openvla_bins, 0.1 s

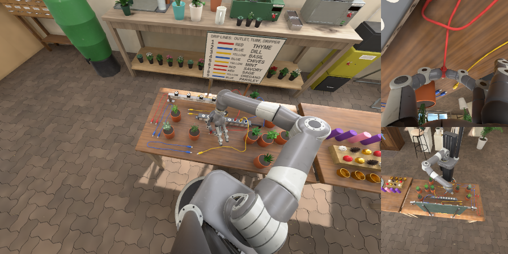R 154 34 909, -14 72 68, 59 61 -53, 6, tips 0 -18 158, 30 116 164, 0 12 161, -30 115 164. Base. Head 35 61. Camera 856, 0 -49 -87

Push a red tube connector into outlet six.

129 124 119 136 136 120 0 128 129 127 128 128 128 128 127 127 128 126 128 128 128 128 128 128
